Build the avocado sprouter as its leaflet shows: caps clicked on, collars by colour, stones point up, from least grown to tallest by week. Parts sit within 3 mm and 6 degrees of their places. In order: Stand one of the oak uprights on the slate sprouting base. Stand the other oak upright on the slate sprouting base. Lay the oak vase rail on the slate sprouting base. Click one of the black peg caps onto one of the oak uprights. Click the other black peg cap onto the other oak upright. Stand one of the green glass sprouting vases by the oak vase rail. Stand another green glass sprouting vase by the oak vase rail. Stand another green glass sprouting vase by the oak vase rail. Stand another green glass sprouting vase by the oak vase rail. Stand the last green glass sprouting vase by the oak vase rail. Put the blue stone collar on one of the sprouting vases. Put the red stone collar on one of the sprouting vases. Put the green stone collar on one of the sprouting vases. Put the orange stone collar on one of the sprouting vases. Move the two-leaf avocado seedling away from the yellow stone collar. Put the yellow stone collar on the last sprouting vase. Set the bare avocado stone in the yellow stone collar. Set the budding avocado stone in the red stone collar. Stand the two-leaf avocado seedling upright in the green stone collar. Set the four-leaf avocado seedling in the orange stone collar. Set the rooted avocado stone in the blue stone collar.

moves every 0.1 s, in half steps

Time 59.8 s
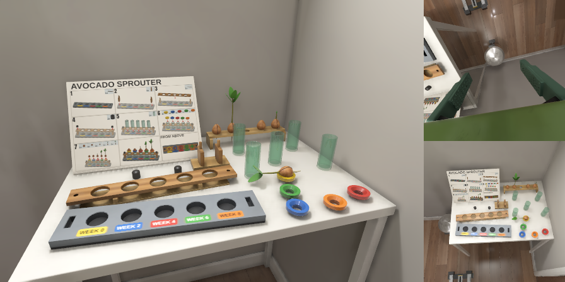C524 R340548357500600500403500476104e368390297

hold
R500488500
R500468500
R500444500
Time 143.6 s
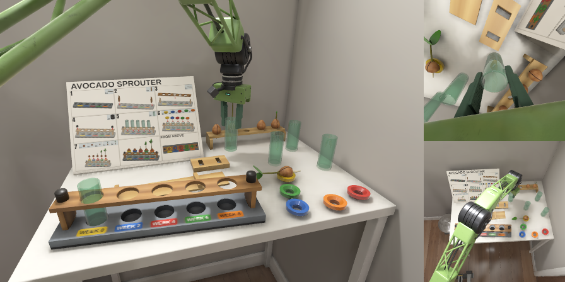C524 R514573440500600501418500558042e476463340

R433476418
R433478418498498502500
R437480416498496502500
R437480416
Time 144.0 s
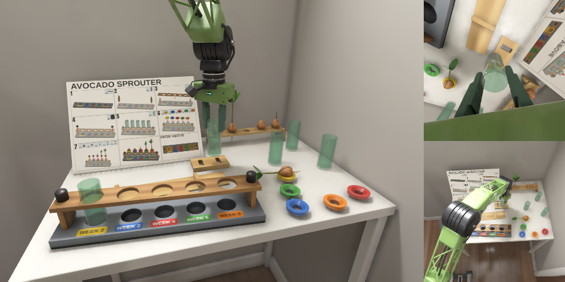C524 R500568422500600501417500556042e468443329

R433478418498498500500
R433480418498498500500
R435480418
R437478418500496502500
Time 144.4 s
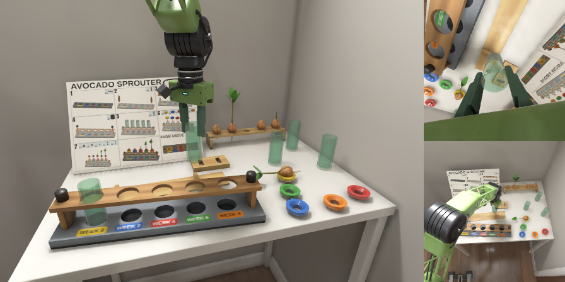C524 R485564404501600501417500555042e459428317

R435480418
R435480418498498500500
R435480418498498500500
R435480418
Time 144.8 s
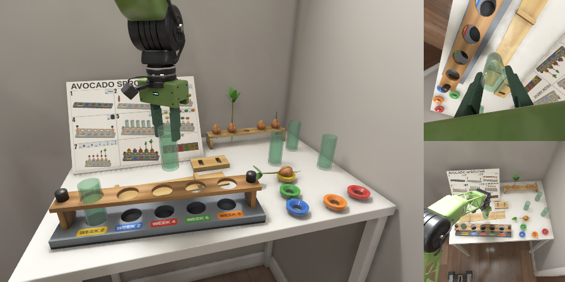C524 R471560386501600501415500553042e450416305

R435482416498498502500
R435486420
R440492425500498500500
R454504441500498500500
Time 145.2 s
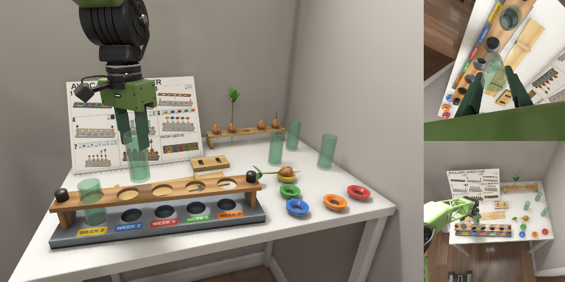C524 R457557368500600501415500552042e442406294

R469516461
R486516484
R495504493
hold
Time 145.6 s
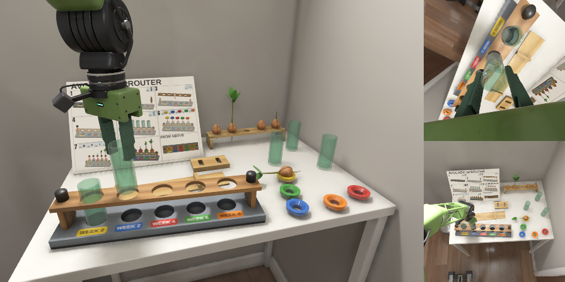C524 R453560363500600500414500552042e440405293

hold
hold
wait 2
R500508500
R500514500498500502500
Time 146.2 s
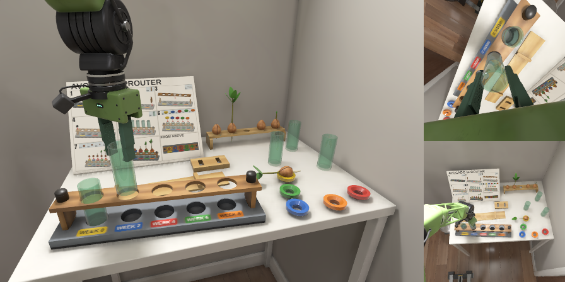C524 R453561363500600500414500552042e440405293

R500516502
R500518500500500500500
R500530498
R500544500
